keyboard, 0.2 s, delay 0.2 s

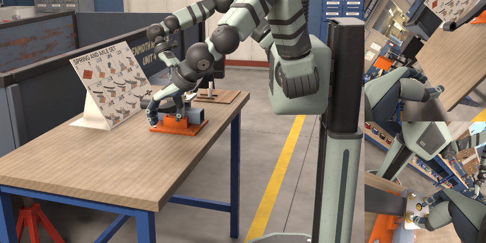R -39 419 1613, 2 100 -3, 56 -4 -83, 16, tips 13 19 104, 13 60 106, 5 36 62, -9 34 55. L -50 390 1096, 0 100 1, 94 0 -34, 40, tips 37 -22 103, 17 -75 105, 6 -75 107, -11 -74 102. Base. Camera 1388, -1 34 94, 100 3 0

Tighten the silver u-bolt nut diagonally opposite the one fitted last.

R> f1 x1 L> x1
